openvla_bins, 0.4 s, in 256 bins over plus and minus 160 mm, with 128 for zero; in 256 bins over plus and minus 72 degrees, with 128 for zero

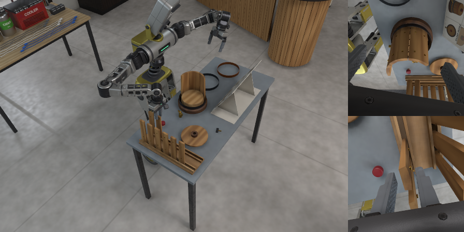R -97 -1 1775, 1 72 69, -60 56 -57, 28. L 279 -477 1962, -23 79 57, 54 59 -60, 110. Base. Camera 1499, -6 -68 -73

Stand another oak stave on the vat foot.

128 136 135 128 128 128 1 128 128 128 128 128 128 255 128 128 128
